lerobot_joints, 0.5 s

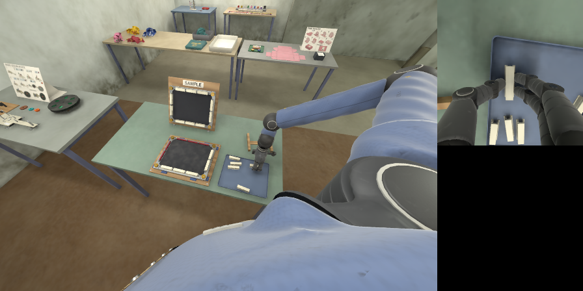R joints 82 71 -122 121 -56 -20 -12, 469 -451 27, -2 2 -100, -82 57 2, 15, tips 0 -20 177, 15 17 179, -15 18 178. Torso joints 915. Base. Camera 123 -39 873, 56 -23 -80, -39 -92 0
{"j1.pos": 81.9, "j2.pos": 70.8, "j3.pos": -122.3, "j4.pos": 120.5, "j5.pos": -55.6, "j6.pos": -20.3, "j7.pos": -11.6, "grip.pos": 10, "thumb_x.pos": 0.0, "thumb_y.pos": -20.3, "thumb_z.pos": 176.5, "index_x.pos": 15.2, "index_y.pos": 16.9, "index_z.pos": 178.7, "middle_x.pos": -15.2, "middle_y.pos": 18.3, "middle_z.pos": 178.3, "t1.pos": 915.1, "forward.pos": 0.0, "left.pos": 0.0, "turn_left.pos": 0.0}

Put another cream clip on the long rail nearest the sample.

{"j1.pos": 81.8, "j2.pos": 70.7, "j3.pos": -122.3, "j4.pos": 120.3, "j5.pos": -55.5, "j6.pos": -20.1, "j7.pos": -11.7, "grip.pos": 0, "thumb_x.pos": 0.0, "thumb_y.pos": -8.2, "thumb_z.pos": 171.5, "index_x.pos": 15.2, "index_y.pos": 6.0, "index_z.pos": 174.4, "middle_x.pos": -15.2, "middle_y.pos": 9.0, "middle_z.pos": 174.3, "t1.pos": 914.8, "forward.pos": 0.0, "left.pos": 0.0, "turn_left.pos": 0.0}
